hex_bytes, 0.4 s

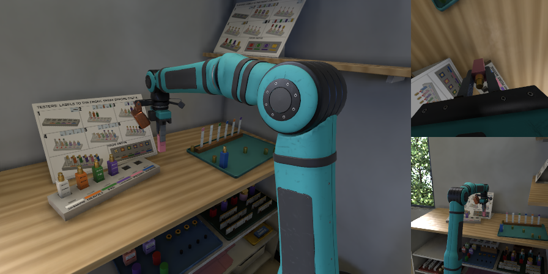R -164 347 813, 0 100 0, 52 0 -85, 26. Camera 488, 2 38 92, 100 -5 0

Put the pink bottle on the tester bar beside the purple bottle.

30674C8217EB7FC4CEFFF
